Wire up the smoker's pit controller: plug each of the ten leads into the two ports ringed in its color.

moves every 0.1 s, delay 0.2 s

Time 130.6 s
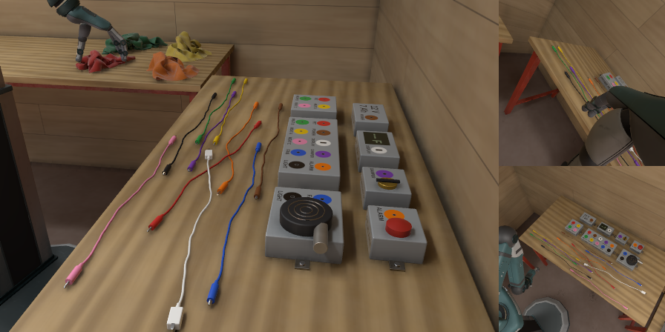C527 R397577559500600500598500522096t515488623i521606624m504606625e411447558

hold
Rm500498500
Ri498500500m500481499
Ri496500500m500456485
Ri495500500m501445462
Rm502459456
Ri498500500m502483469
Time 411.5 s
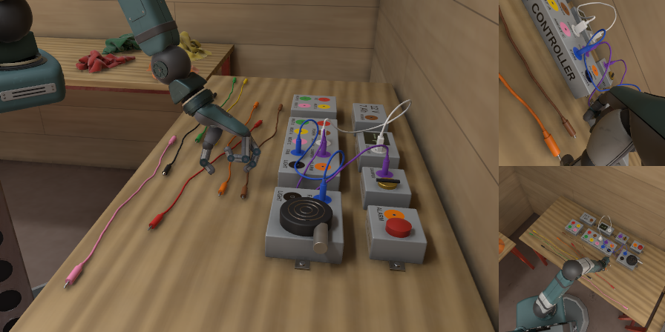C527 R489608452499595469600500497034t516511615i516578611m506543574e419481483

Rt501512499i501490500
R500500500t501508500i501495500
Ri500497500
Rt500499500
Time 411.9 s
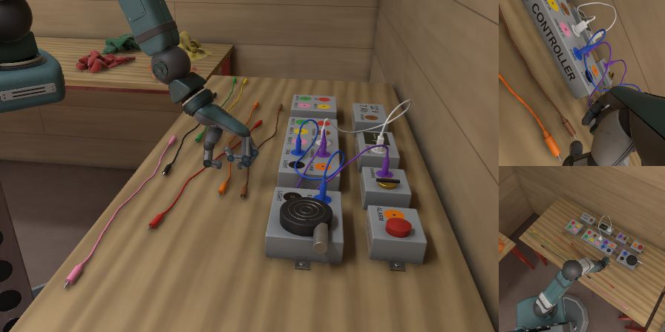C527 R489608452499595469600500497015t517525606i517566608m506543574e419481483

Rt499498499i501494498m500500498
Rt500501500i500499500m500501500
Rt500503498i501496498m500500499
R503503499499499500500t501503500i500502501m500500501
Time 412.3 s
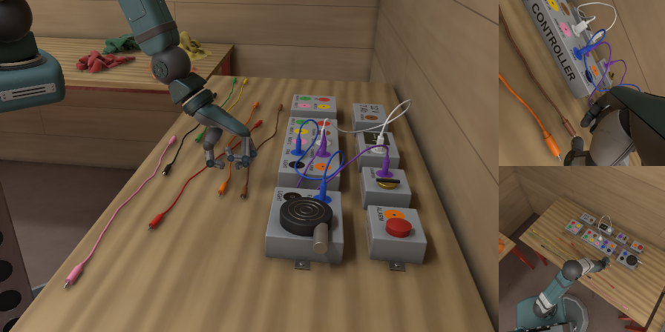C527 R489608452499595469600500497009t517528606i518563608m506543574e419481483

R506506497
R510510496499499500500t500500501
R513513495498498500500
R514515495498498500500
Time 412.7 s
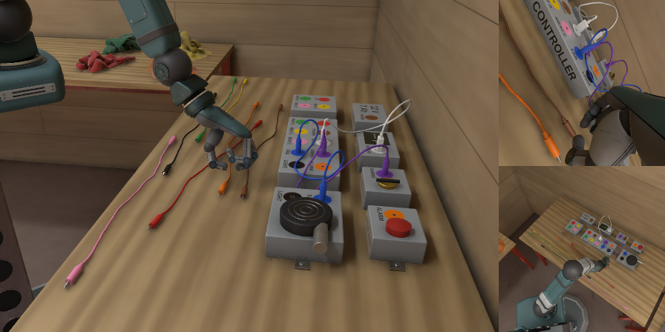C527 R490609451499595468600500498006t518531606i518562608m506543574e420483483

R513517495498498500500
R509517497
R504516499
R501512500
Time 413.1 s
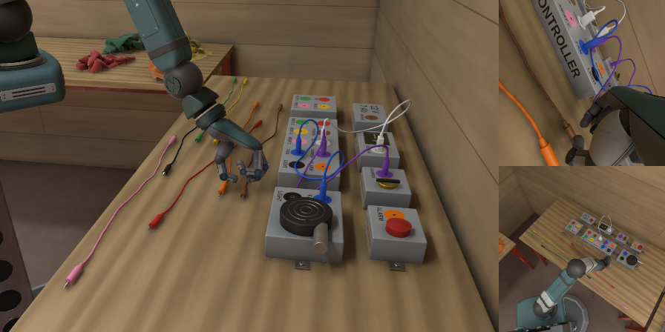C527 R496615449500594466600501501007t518531606i518563608m506543574e426489481

R499508500t500501500i500499500
R500504500i500498499
Rt500504498i500496498m500500498
Rt501507497i501493497m500500497
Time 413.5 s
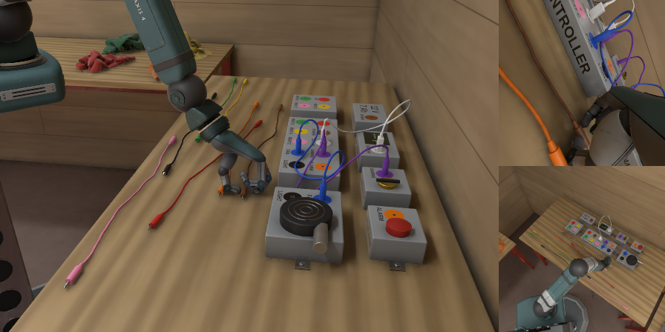C527 R497620448500594466600500502007t518531606i518563608m506543574e428493479

Rt501508497i501493498m500500497
R499501501497497499500m500500497
R499501501493493498500m500500497
R499501501488489498500t500506497i501494498m500500497
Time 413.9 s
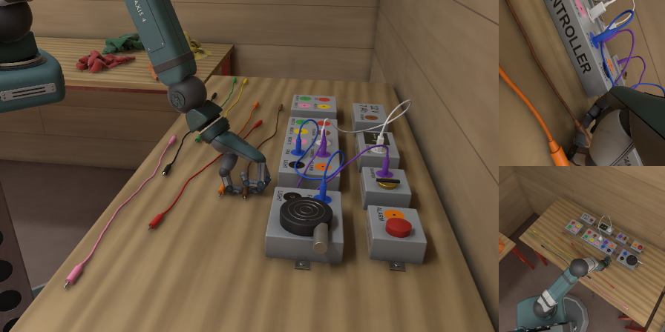C527 R497621448500594466600500502001t518535605i519559606m506543571e429493479

R499502501484486497500m500500497
R499502501482485496500t500507497i501493497m500500497
R499502501480485496500m500500497
R499502500482487497500
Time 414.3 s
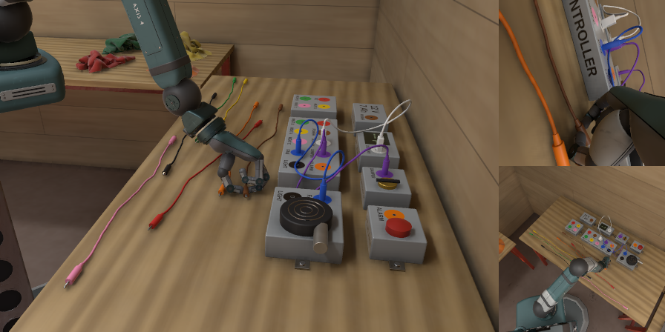C527 R497620448510587453599497516000t518536605i518559606m506543567e429494480

R499502500484489498500m500501498
R499501500489493499500
R499500499
R500496499
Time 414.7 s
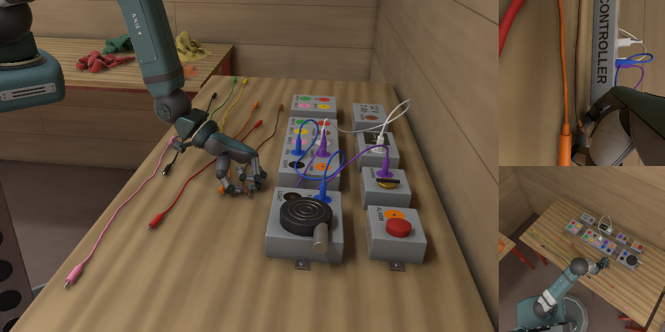C527 R498620448525572435594499535000t517536605i518559607m506544564e431496480

R500491500
R500485500t501505498i501494497m500501499
R500481500t501502499i501496498
R500484500t501501500i501497499
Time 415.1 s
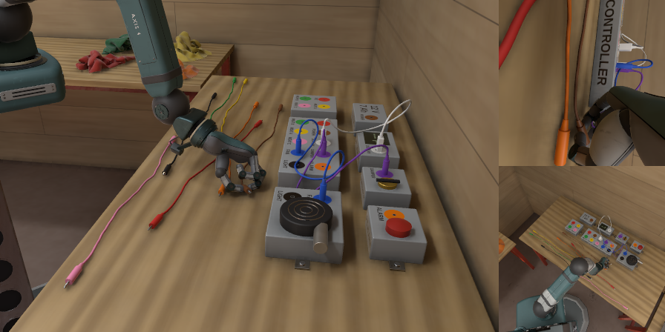C527 R498618448527570433593500537000t517536605i518559607m506544564e431495481

hold
R500499500t500502499
Rt500503499i500497499m500499501
hold
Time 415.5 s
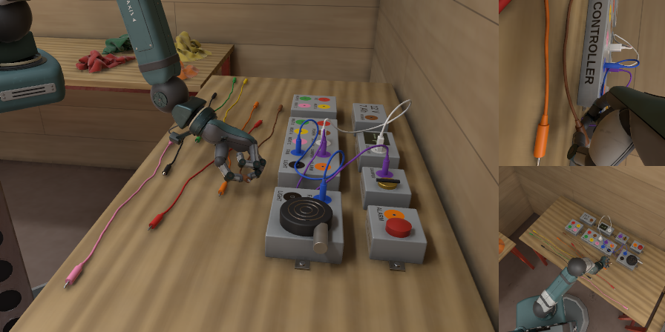C527 R498612448527569433593500537001t518535606i519558607m506545563e428491482

R501493501
R503483503501500499500
R505469505
R507458507502500499500
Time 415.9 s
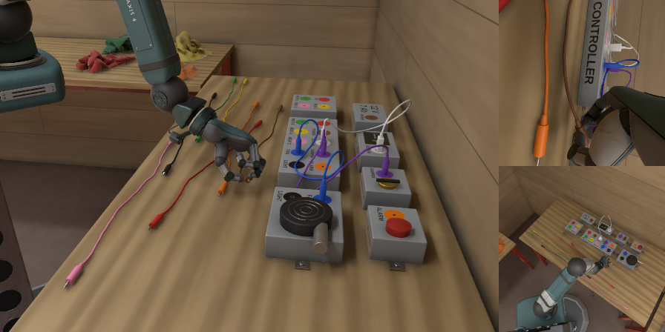C527 R498611448527569433593500537001t518535606i518558607m506544564e427490482

R512451512504500498500
R520447518506500497500
R529457527509500496500
R539473536512500495500
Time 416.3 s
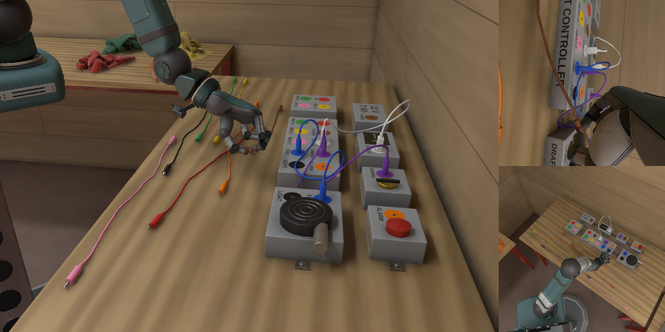C527 R501595451528571436593497537001t518535606i518558607m506544564e419480487

R546487542514500495500
R549494544514501495500
R548497545515501494500t500504498i501496498
R548497546516502494500t500505498i501495498m500501499
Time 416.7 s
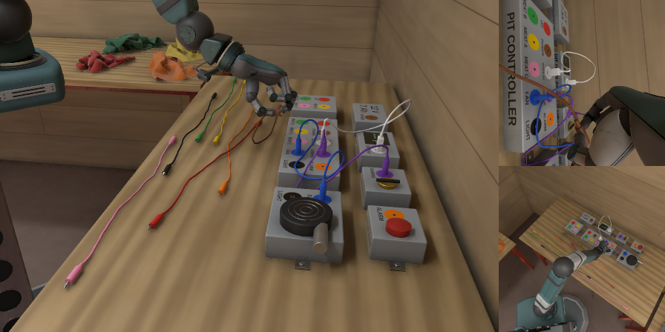C527 R517582465533579448592485535001t518535606i518558607m506544564e417477494

R546496544520505494500t500506497i501494497
R543495539524508494500t501507497
R538494533526511494500t501508496i501493496
R533494528527512493500
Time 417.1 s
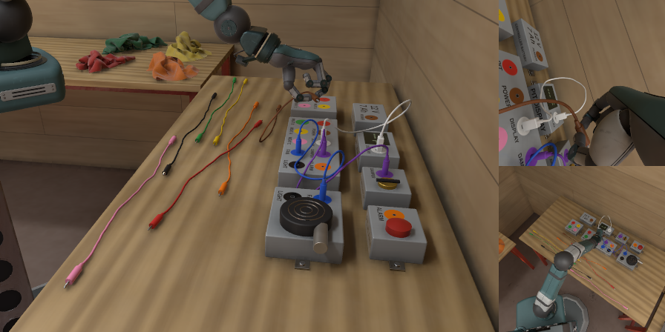C527 R537581484537587467592471526001t518535606i519558607m506545563e426484499

R530495524527512493500
R529495523527512494500
R528495521528512495500
R528496520528512495500
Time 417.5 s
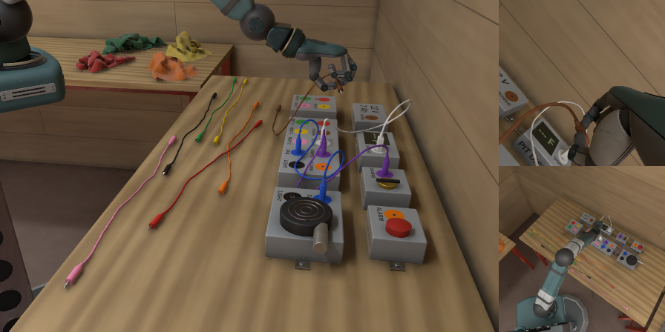C527 R551579497541591495591459496001t518536606i518558607m506545563e432491502

R527496519528512495500
R527497519528512495500
R526497518528511496500
R526498518528511496500
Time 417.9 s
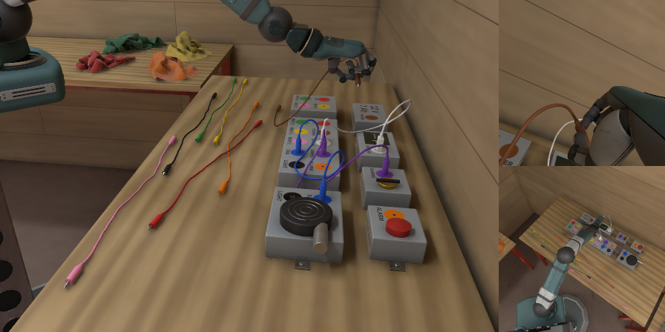C527 R563577507548584523585461464001t518536606i518558607m506545563e438499505

R526506517528511496500
R525519516528510496500
R520532513523508497500
R513541508516505498500
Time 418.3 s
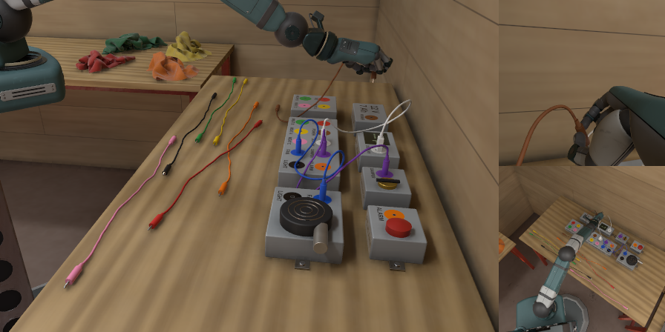C527 R575576516558567546575478438001t518536606i518558607m506545563e443510507

R507539504510503498500
R505530502506502499500
R503518501t500505498i501495497
Rt500503499i501497498
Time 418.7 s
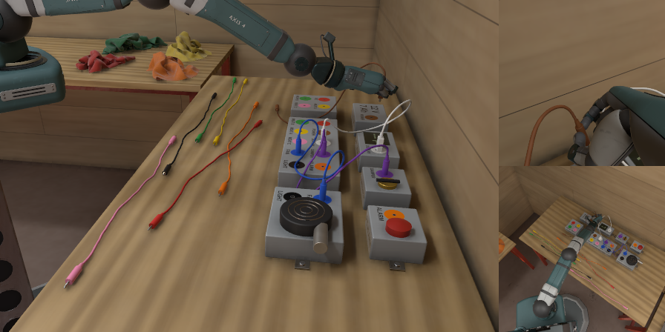C527 R582590520564552556569493428001t518536606i518558607m506545563e448528509

R499501499500500499500
R499500499
Rm500499501
hold
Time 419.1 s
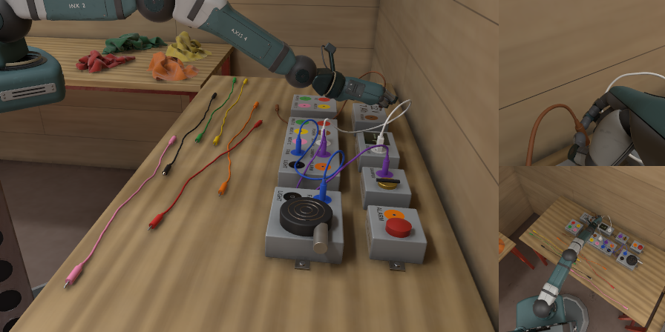C527 R582595521565551557568495427001t518536606i519558607m506545563e449533509

hold
hold
hold
hold
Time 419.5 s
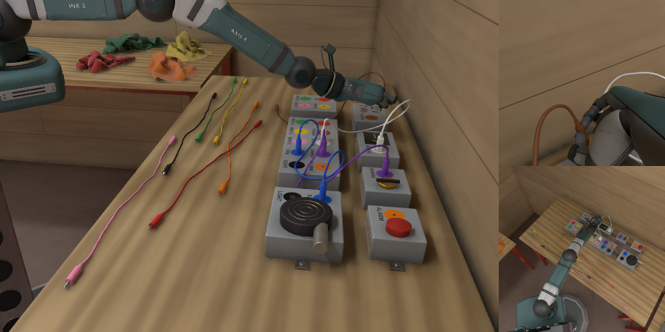C527 R582595521565550557568495427001t518535606i519558607m506544564e449533509

hold
hold
hold
hold
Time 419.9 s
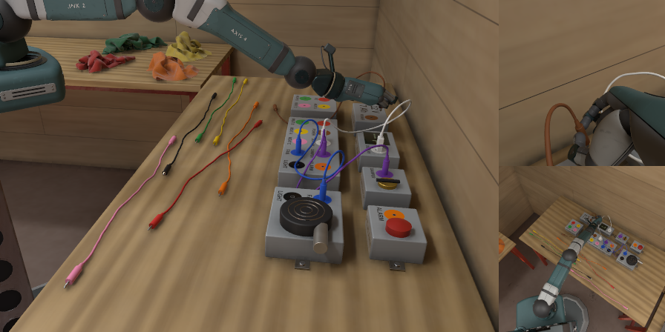C527 R582595521565550557568495427001t518535606i519558607m506544564e449533509

hold
hold
hold
R498501506501500500500
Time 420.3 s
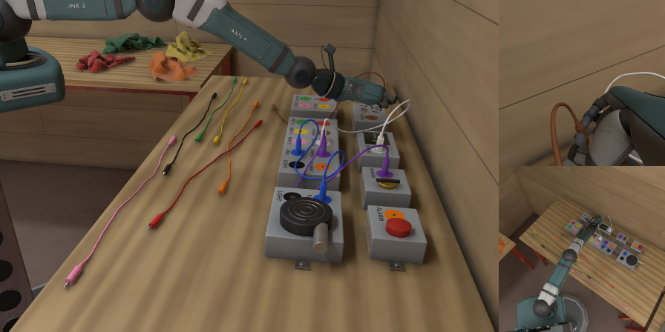C527 R582595521565550557568495427001t518535606i519558607m506544564e449533509

R496502513502499500500
R495505519503499500500
R494507521504499500500
R496512516503499500500
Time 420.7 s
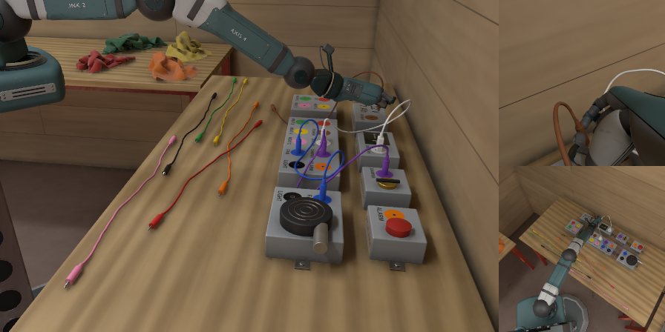C527 R582596523564550558569496428001t518535606i519558607m506544564e449532510

R498514508
R499512502
R500508501
R500505500
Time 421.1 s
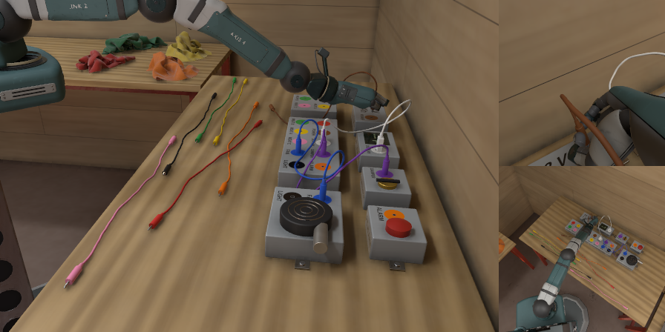C527 R580600529564547561570498428001t518535606i519558607m506544564e449535512

R500505500
R500504500
R500504500
hold
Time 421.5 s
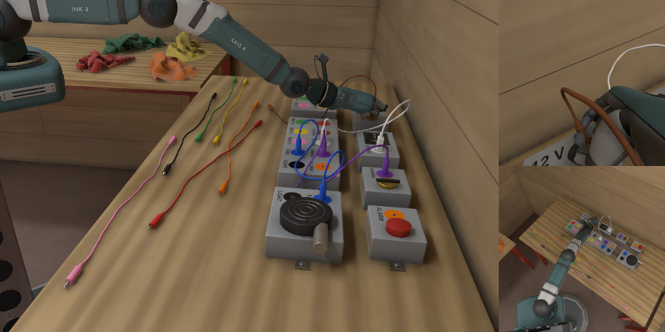C527 R580603530564547561570498428001t518535606i519558607m506544564e449537512

Rt501504498i500496498
Rt501505498i500495498m500501499
Rt501506498i501494498
Rt501508496i502492496
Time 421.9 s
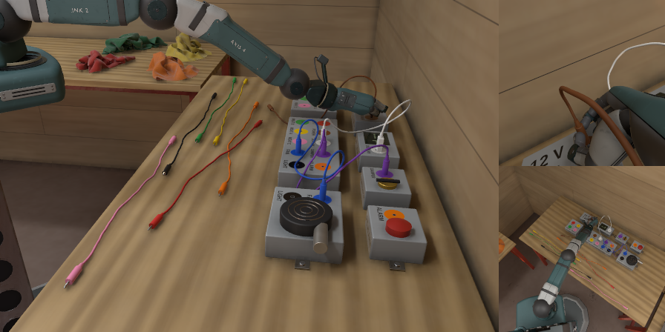C527 R580603530564547561570498428001t518535606i519558607m506544564e449538512

R499503500t501512494i502488493
R499505500t501513493i502487492
R499507501
R499507501
